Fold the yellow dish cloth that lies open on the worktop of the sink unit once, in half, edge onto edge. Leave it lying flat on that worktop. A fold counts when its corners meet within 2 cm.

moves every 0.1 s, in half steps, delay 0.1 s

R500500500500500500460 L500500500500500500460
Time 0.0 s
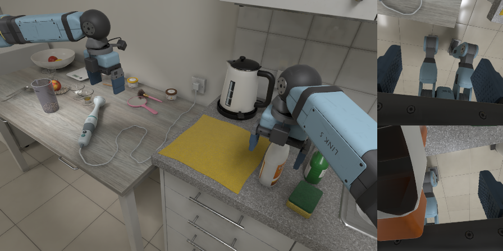C537 R552595349500600500584500445094e564561250 L437587413500600500584500445094e338553424

R492502495500508500460 L511504495500508500460
R479508488500522500460 L530512487500522500460
R464516482502538500460 L550524479502538500460
R450524481502548500475 L567532473502548500471
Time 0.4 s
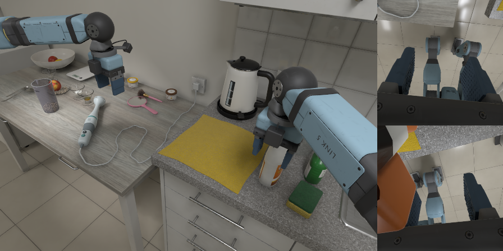C537 R548596347500600500577500436048e564561249 L441588411500600500577500436054e341553424

R447530490502552500500 L576538470502552500500
R449538503500554502500 L576542470502554500500e573516492
R458546516500556502500 L571546471500556500500e570516489
R469550527502556500500 L569548473500556500500e568522487
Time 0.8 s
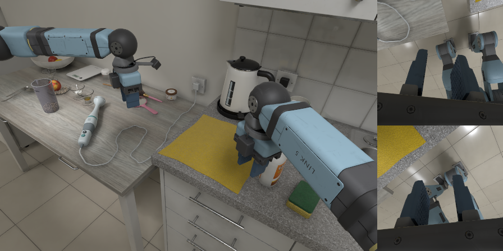C537 R537604346500600501545501411034e564564249 L457597405500600501545501411034e357557423

R478552536502554500500 L567552473502554500500e566528485
R488556537502554500500 L565556473502554500500e562526482
R494556538502554500500e496516534 L561562476502554498500
R496556536502554500500 L555566478502554498500
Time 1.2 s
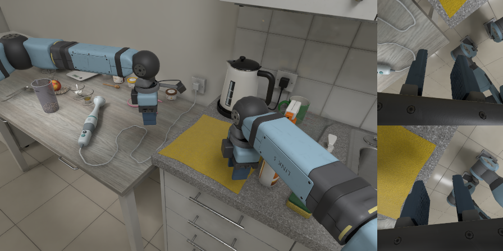C537 R533616353501600502504502400034e563568256 L472609399500600502504502400034e373563420

R499556532502556500500 L548572479502554500500
R501562526502554500500 L542578484502554500500
R502560520502548500500 L532576487500550500500e528538485
R501552514502542500500 L521570492500542498500e521530488
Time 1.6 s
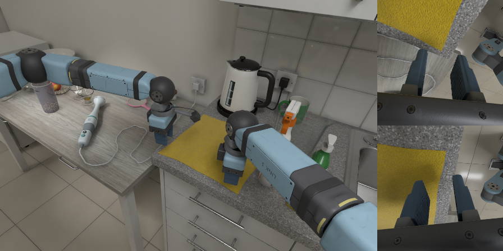C537 R533629360501600502463503407034e562573263 L482626395501600503463503407034e384571416

R499542508502530500500 L511558495502530498500
R500534502502516500500 L504544496502516500500
R500520502500506500500 L502526498500506500500
R500508500500502500500
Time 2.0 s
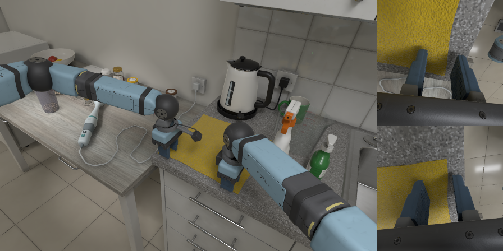C537 R533637362502600503446503416034e561577265 L485637394502600503446504416034e387577413

hold
hold
R500500498500500500488 L500500500500500500488
R500502498 L498502500500502500500
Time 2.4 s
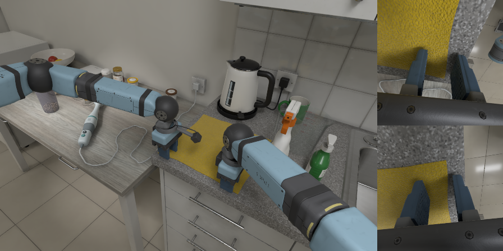C537 R533638362502600503445503416034e561577266 L485638394502600503446504416034e387578413

R496504496500502500500 L494504499500504500500
R497506494 L492506497
R498508496 L496508498
R500510500 L500510500
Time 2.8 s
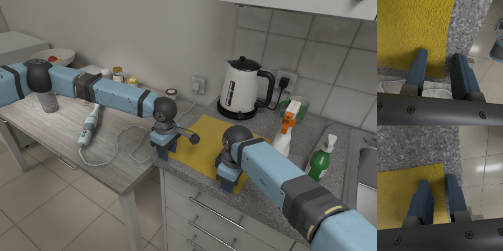C537 R532639361502600503445503417022e561577265 L484639394502600503444504417033e386579414

R500512502 L500512500
R500512500 L500512500
R500500500 L500500500
hold
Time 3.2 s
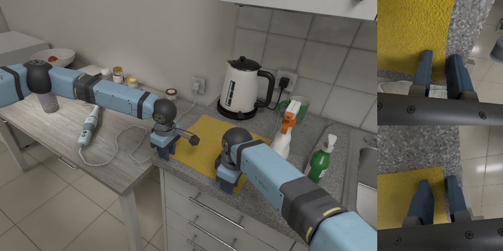C537 R532640361502600503445504417022e561578265 L484640394502600503444504417022e386580414

hold
hold
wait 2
R500502500 L500504500
R500506500500500500497 L500506500500500500497
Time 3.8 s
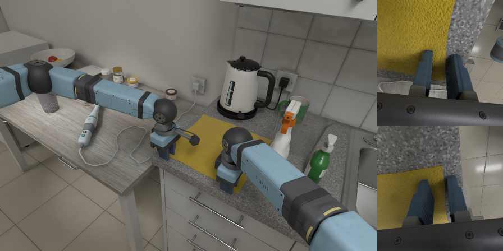C537 R532640361502600503445503417022e561578265 L484640394502600503444504417022e386580414

hold
R500508500498500500494 L500508500500500500493
L502508500
R500510500500500500496 L502510502498500500496
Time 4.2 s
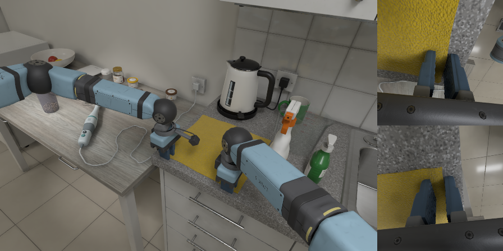C537 R532640361502600503445504417016e561578265 L484640394502600503444504417016e386580414

R502510502
R502510502498500502497 L500510502500500502497
L502510502
R502510502500500500494 L502510502500500500495
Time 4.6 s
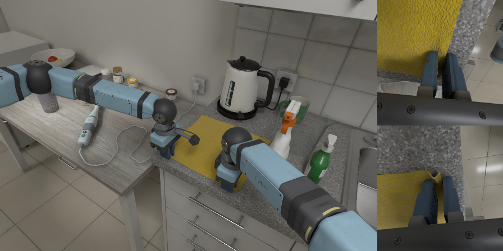C537 R532640361502600503445504417012e561578265 L484640394503600503444504417011e386580414

R502508502500500500494 L502508504498500500495
R502508500
L500508502500500502500
R504506500 L500506502
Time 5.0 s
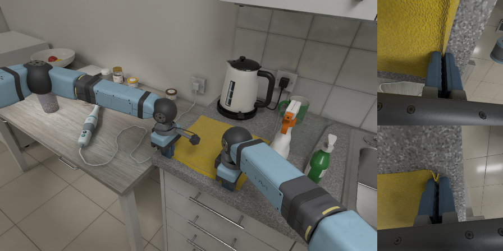C537 R532640361502600503445504417003e561578266 L484640394503600503444504417004e386580414

R502506500
hold
L498506500
R502506498
L500506502
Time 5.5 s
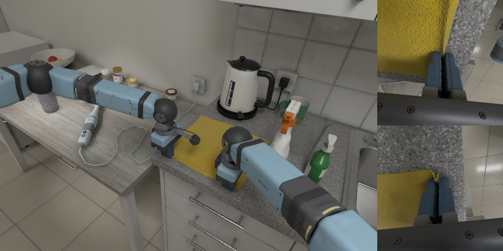C537 R532640361502600503445504417003e561578266 L484640394502600503444504417004e386580414

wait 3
R502504500
hold
hold
R488492481496500496500 L488494483
R474480459493500491500 L472480461
R462474440491502489500 L458474441
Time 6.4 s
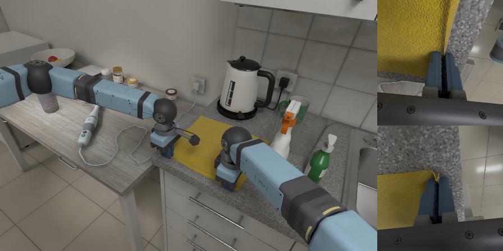C537 R531640360503600502445504417003e561578265 L483640392502600503444503417003e386580414

R451476426491502487500 L449476430e479484512
R448482422492500485500 L448482424e481486510
R450488424489500487500 L450486424e483492508
R458492437491500489500 L458492437e489496505
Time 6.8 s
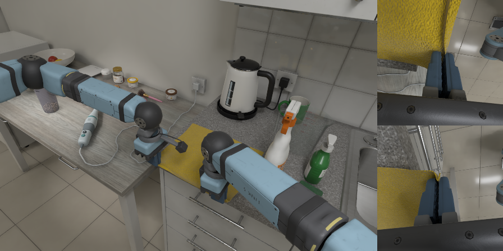C537 R521634345513599497445504417003e563575259 L473635378502600503444504417003e381577416

R471496455493500491500 L468496456
R484500476 L484498478
L495500493
hold
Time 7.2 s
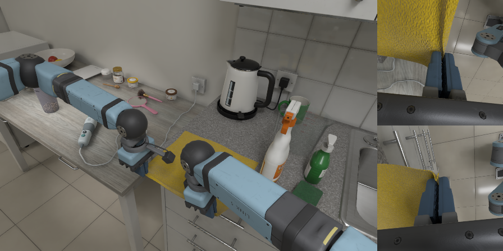C537 R514633334520598492445504416003e563573257 L466633367502600503444504417003e380576417

R500500500
R502498502 L502500502
R507488511498500500500 L509490511498500502500
R514478524496500504500 L518478522496500504500
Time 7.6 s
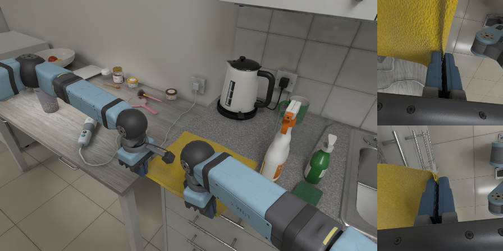C537 R515633334519598492445504416003e563573258 L466633367502600503444504417003e380576417

R524464541487500509500 L528464537487500509500
R535452554478500514500 L539452550476500516500
R542448563474500515500 L546450563472500519500
R547452567474500517500 L547454569472500519500
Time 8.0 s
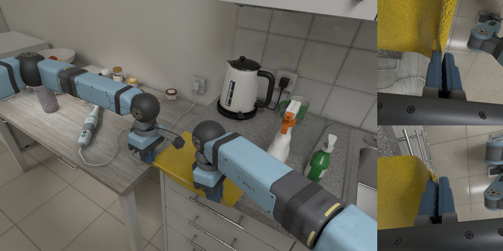C537 R520625343513597482445492417003e562570264 L472625375495600492444491417003e382575416

R549462572478500516500e481466568 L551462574476500518500e549490477
R550476576480500514500e474444576 L554478576480500514500e553490471
R554496578e470454573 L554502576487500509500e556498466
R554518576498500500500e473488564 L550526576498500502500
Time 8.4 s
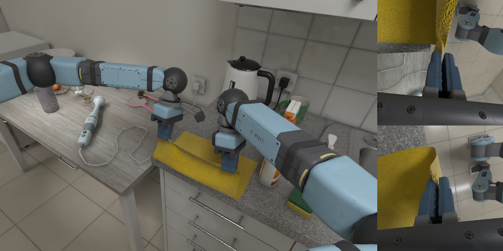C537 R530617359501593464448470420003e557563279 L483617392482595473447468421003e392573411

R551536572505498488500e474508560 L551542572511500495500
R549548568508496479500e472510553 L549550568519500488500
R544550561513498475500 L542552561524500484500
R536544556515498475500 L536546556524500484500
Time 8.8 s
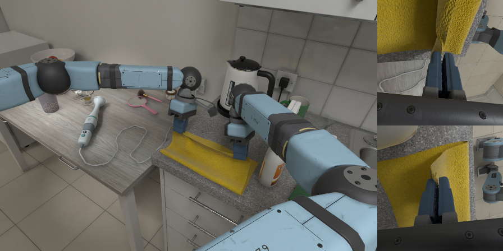C537 R542624375507594466447474419003e551562293 L494625407484596477446472420003e402575404

R532542544515498475500 L532542544524500484500
R527540533514498479500 L522542535524500484500
R520536524514500483500 L515538526519500488500e496508500
R514528518511500487500 L510530519515500490500e500502502
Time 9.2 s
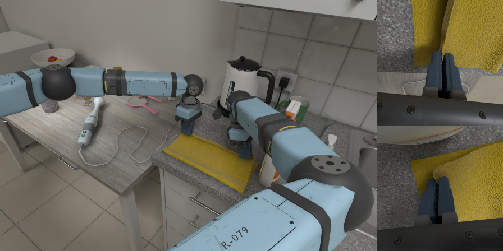C537 R549633385523594475445492417003e547565300 L501634418495600493444492417003e405578402

R507518509507500493500 L507516511
R502508500
L500500500
hold
